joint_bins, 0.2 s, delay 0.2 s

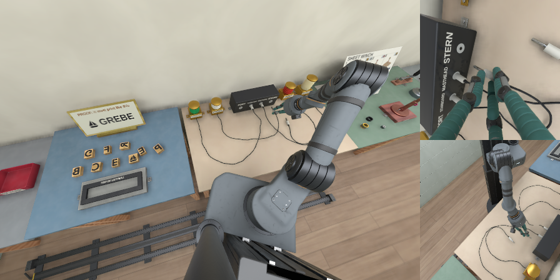R joints 33 -21 49 106 -92 -24 -83, 679 -91 68, 42 26 -87, 4 -96 -27, 19. Torso joints 803. Base. Camera 2 184 797, 45 11 -89, 24 -97 0

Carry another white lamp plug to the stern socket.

128 129 129 126 126 127 130 0 128 128 128 128
